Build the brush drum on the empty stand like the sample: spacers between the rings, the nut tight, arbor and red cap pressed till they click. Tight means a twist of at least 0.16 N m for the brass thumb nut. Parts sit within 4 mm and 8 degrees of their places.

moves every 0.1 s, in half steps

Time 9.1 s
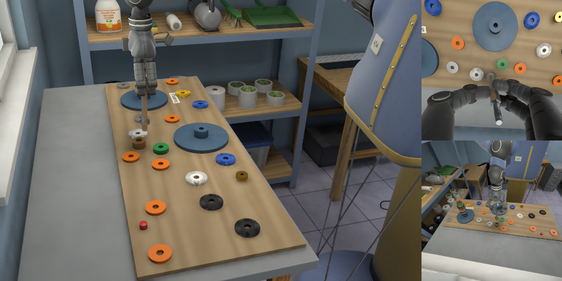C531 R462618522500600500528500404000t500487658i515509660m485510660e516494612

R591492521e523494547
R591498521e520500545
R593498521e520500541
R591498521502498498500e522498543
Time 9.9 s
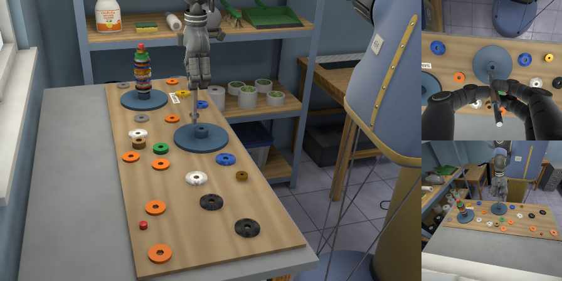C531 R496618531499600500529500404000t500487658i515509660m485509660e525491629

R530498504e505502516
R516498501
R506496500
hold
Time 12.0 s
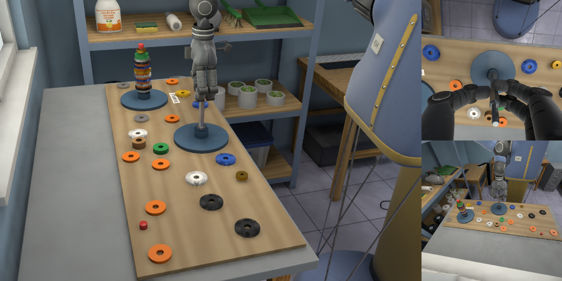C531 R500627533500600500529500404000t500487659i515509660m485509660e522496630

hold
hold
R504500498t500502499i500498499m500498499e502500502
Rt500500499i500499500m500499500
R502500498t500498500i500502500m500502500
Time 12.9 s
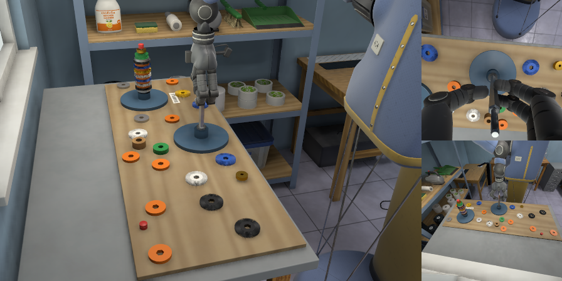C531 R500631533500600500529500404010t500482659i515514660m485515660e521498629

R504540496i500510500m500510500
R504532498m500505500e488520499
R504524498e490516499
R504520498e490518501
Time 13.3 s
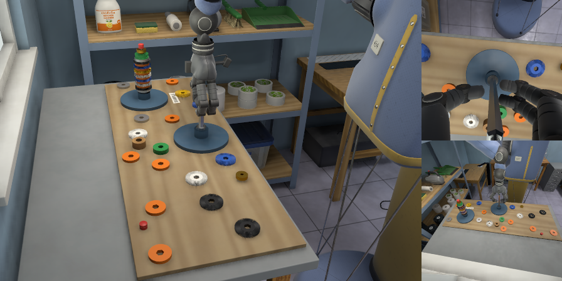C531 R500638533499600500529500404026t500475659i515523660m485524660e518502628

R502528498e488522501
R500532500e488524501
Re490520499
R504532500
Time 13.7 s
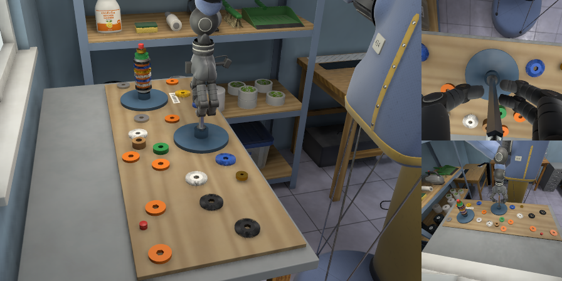C531 R500638532499600499529500404026t500475659i515524660m485524660e518502629

hold
hold
R504514502
R504494502
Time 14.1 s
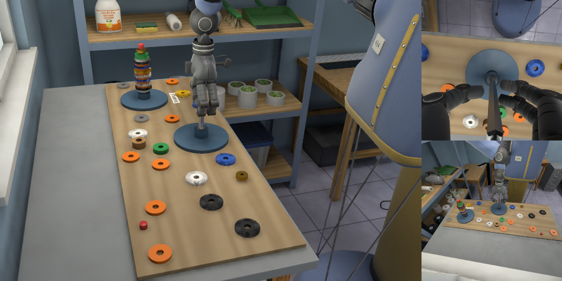C531 R500638533499600500529500404026t500475659i515524660m485524660e518502629

R504458500e516476507
R506422498e531454512
R506396498e541442516
R506392500e541446516
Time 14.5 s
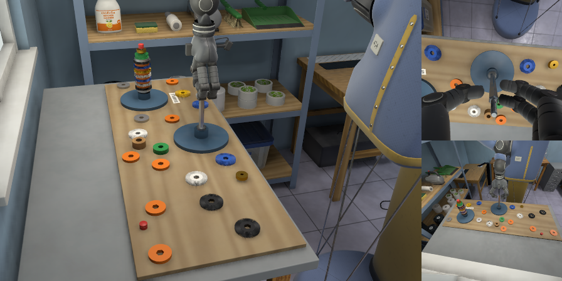C531 R500622533499600500529500404026t500475659i515524660m485524660e524494630

R504400498e539452514
R502412498e535460510
R500432498e526470507
R500450498
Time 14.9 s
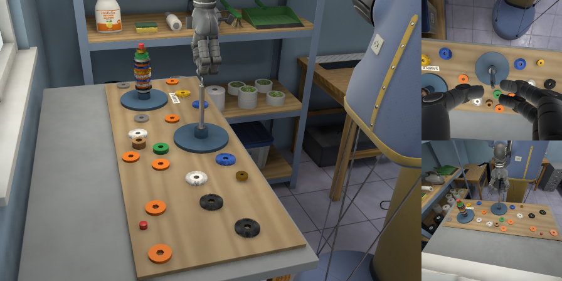C531 R500606533499600500529500404026t500475659i515524660m485524660e531485633

R502472498
R502488498
R502496498
hold
hold
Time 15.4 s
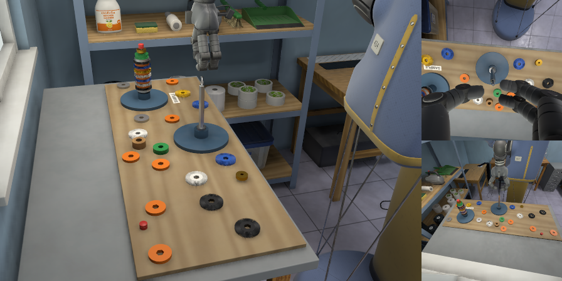C531 R500603533500600500529500404026t500475659i515524660m485524660e533483633

hold
hold
R489498515500504500500t500492500i500508500m500508500
R474498533500508500500t500488502i500512502m500512502
R455498559500512500500e514516543
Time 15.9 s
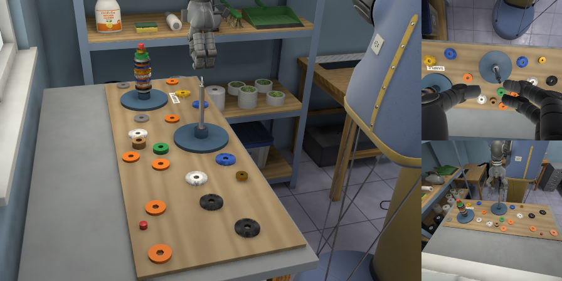C531 R496603538500600500526500403043t500466660i515532661m485532661e533484635

R442498575500514500500e521516549
R435496586500518500500e521522551
R433496590500518500500e519526549
R431496590502518502500e516524543
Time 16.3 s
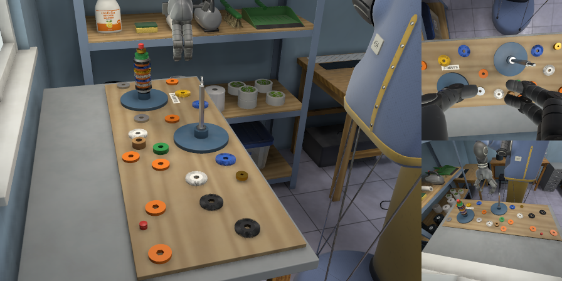C531 R482603556501600499514499401050t500463661i515535662m485536662e538488646

R431498588502518502500e514520535
R431498588502518502500e510520532
R431496588502518502500e507518526
R431498590502518502500e505518522
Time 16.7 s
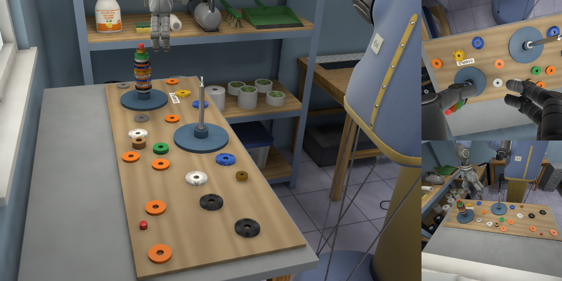C531 R466603574500600499501499400050t500463661i515535662m485536662e540492652

R431498592502518502500e503518516
R431496590502518502500e499518512
R431496588502518502500e494518508
R431498588502518502500e490516503
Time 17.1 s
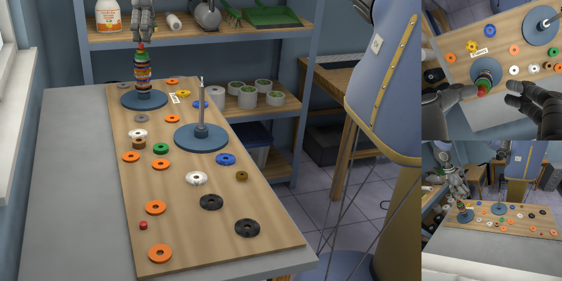C531 R451603594500600499488499401050t500463661i515535662m485536662e541495655

R431498590502518502500e486516497
R431496590502518502500e482516493
R431498588502518502500e475518487
R431510586502520502500e469524486
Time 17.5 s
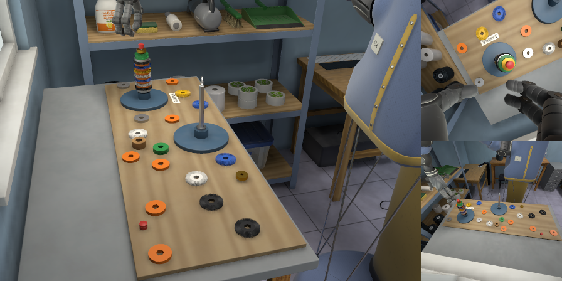C531 R436603612501600499475500403050t500463661i515535662m485536662e538497655

R434528584502522502500e463534484
R442554573502524502500e461546488
R453576559502524502500e462556492
R470596538502522502500e466566502
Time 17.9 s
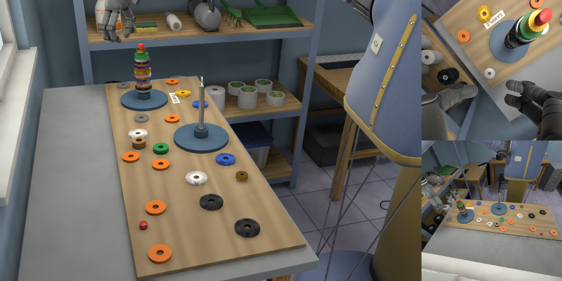C531 R424616627501600500459500409050t500463661i515535662m485536662e531505652

R485606519502522502500
R494612504500520502500e475588519
R500612498500518502500e477592519
R502610498500514502500e479582513
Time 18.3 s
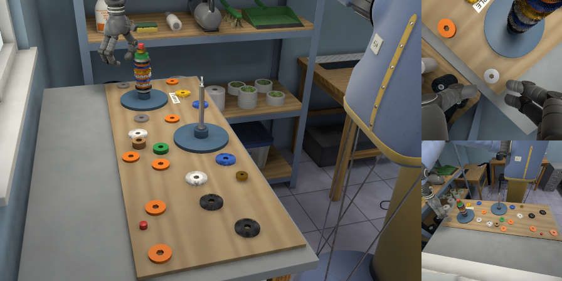C531 R423640629501600500447500415050t500463661i515535662m485536662e526521655

R502600496500512502500e483578511
R502576496e487572511
R502556498
R502528498
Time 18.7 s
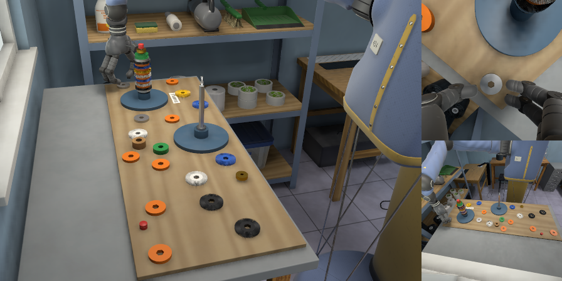C531 R423656629501600500444500417050t500463661i515535662m485536662e524533657

R504510496500500502500
hold
hold
hold
hold
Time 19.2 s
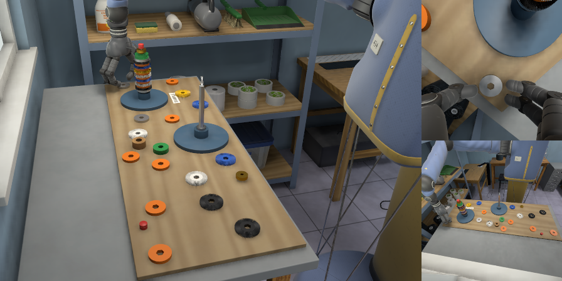C531 R423657628500600500444500417050t500463661i515535662m485536662e524534658

R504510500t500506498i500495498m500495498
R508520500
R508520500
R504510500i500494499m500495499
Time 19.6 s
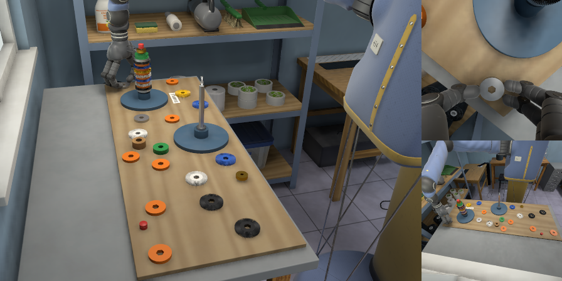C531 R424660629500600500444500417041t500468659i515531660m485531660e524536658

R502502498t500504500i500495500m500495500
Rt500502500i500499500m500498500
Rt500505499i500498499m500498499
hold
R502498498
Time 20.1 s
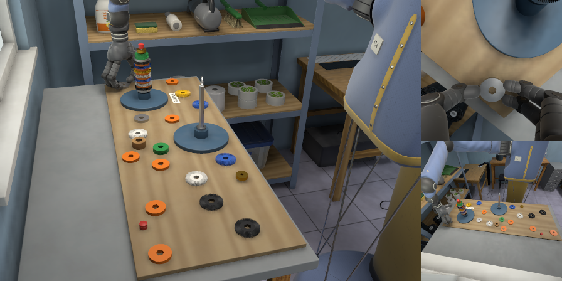C531 R424661629500600500444500417039t500468659i515530660m485530661e524537658

R502486498
R502468498
R504436498500496500500
R504408498500492500500e506458494
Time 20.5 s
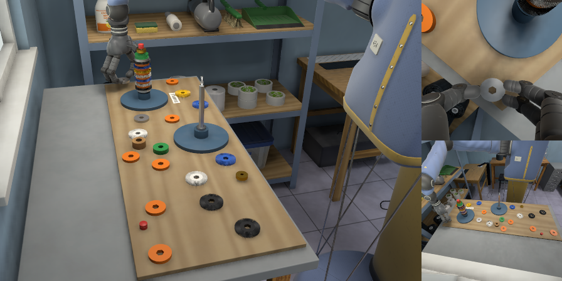C531 R424653629500600500445500416039t500469659i515530660m485530661e525534659

R502388498500486500500t500505497i500496498m500496498e507446490
R504382498500484500500e505444486
R502380498500484500500t500507497i500495498m500495498
R502382498502484500500
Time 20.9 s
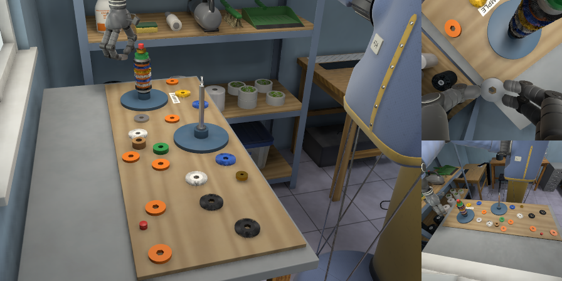C531 R424629629499600499455499411039t500469659i515530660m485530660e529521659

R508382492502482498500
R517384479502480498500e507448480
R532396458500478498500t500509497i500493498m500493498e515434479
R547414439500478498500e523428481
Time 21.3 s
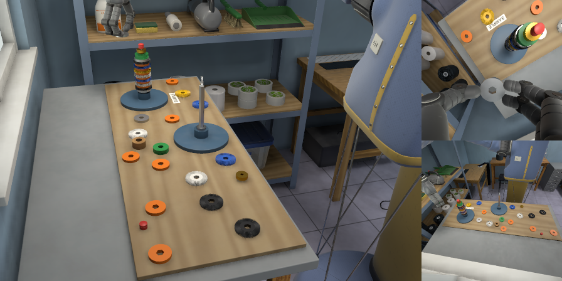C531 R428607623500600500468499405039t500469659i515530660m485530661e533509656

R562440423500478498500e524446491
R569464412502480500500t500510496i500492497m500492497e520472503
R571486408500480500500e514488507
R571496406500482498500
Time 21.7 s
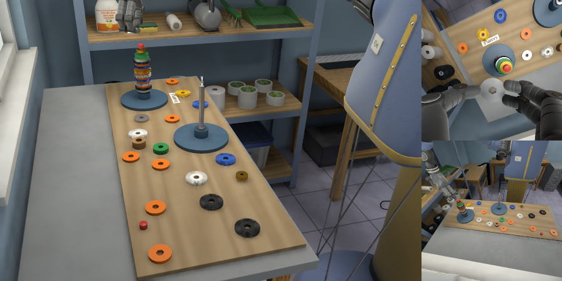C531 R442600606499600500483500402039t500469659i515530660m485531661e539500657

R573502404500484498500
R573502402498484498500
R575502404498482498500e500496498
R573502404498482498500e501474482
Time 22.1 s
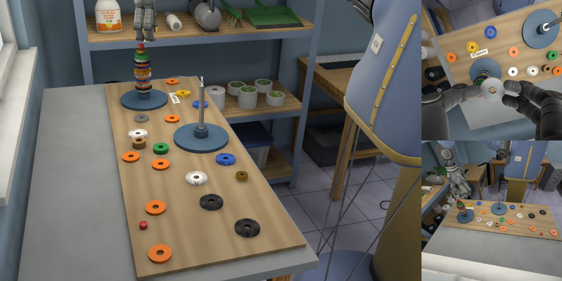C531 R457601587499600501495501400039t500469659i515530660m485531661e540498657

R573500402498484498500e503462474
R575502402498484498500e497472474
R573502404498484500500e491486478
R573504406498482498500e485494477
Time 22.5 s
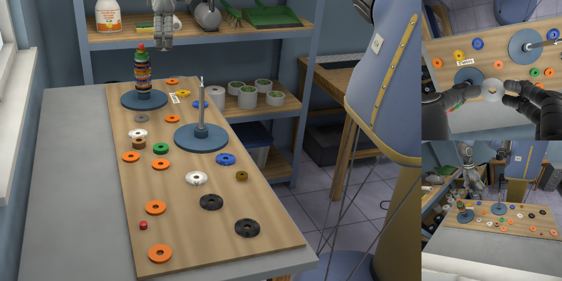C531 R472602568499600501506501400039t500469659i515530660m485531661e540491652

R571504406498482498500e482494471
R573502404498484498500e480492467
R573502402498484500500e476492461
R573502404498484500500e476490459
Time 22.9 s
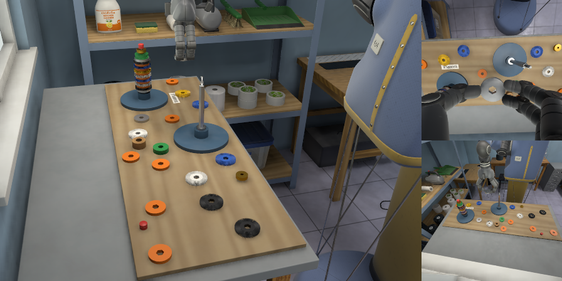C531 R487603549499600501519501402039t500469659i515530660m485531661e537487644

R569502408498484498500e476490455
R565502414498484498500
R548510433498488498500
R534514454498492498500
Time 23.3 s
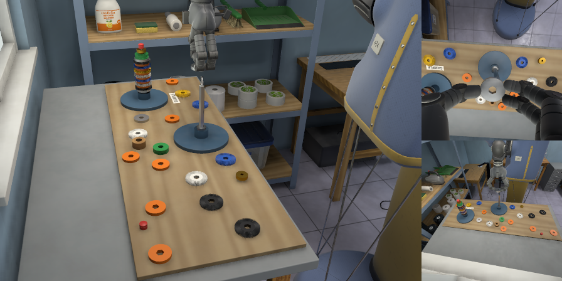C531 R499604534499600501528501404039t500469659i515530660m485531661e532484634

R517512477
R507506490
hold
hold
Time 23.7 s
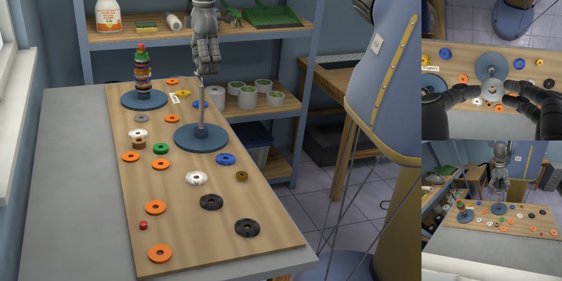C531 R500606532500600500529500404039t500469659i515530660m485531661e531486632

R502498498
hold
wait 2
R502516500t500509496i500493498m500493498
R502536500t500507496i500494498m500494498e486518497
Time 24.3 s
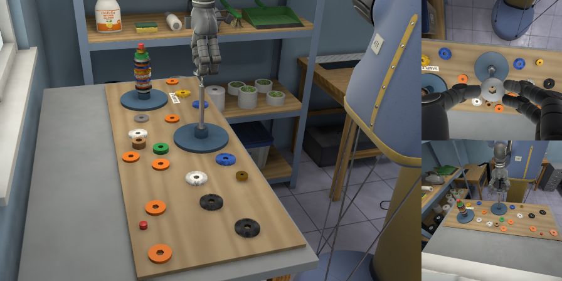C531 R500607532500600500529500404039t500469659i515530660m485531661e530487633

R502544500t500506497i500495498m500495498
R502538498i500496498m500496498
R504532498500500502500t500505497
R502530498500500504500
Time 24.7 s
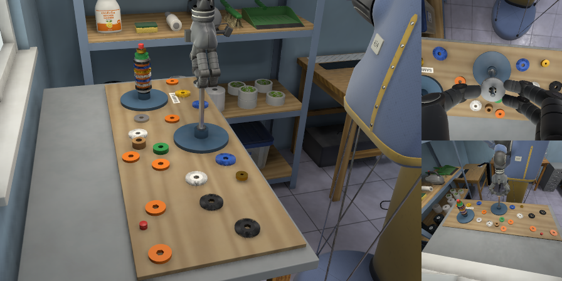C531 R500616532500600500529500404039t500469659i515531660m485531661e527490631

R504540498499500510500t500505498i500496499m500496499
R504552500495500520500
R506558500492500530500t500504498m500497499e493536526
R506560500488500537500e493538524
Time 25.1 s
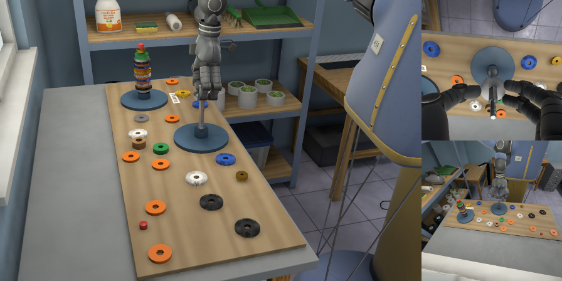C531 R500627532488599497529501404039t500469659i515531660m485531661e524496633

R506570500490500533500e481548515
R504578498491500525500e470560506
R502578498
R502566498i500497499
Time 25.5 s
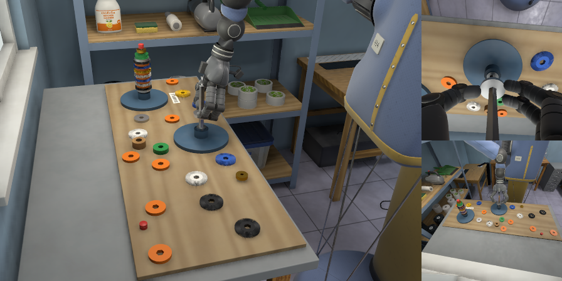C531 R500642532471595491529500404039t500469658i515531660m485531661e519506633

R502542498500500502500
R502520498i500496499
hold
hold
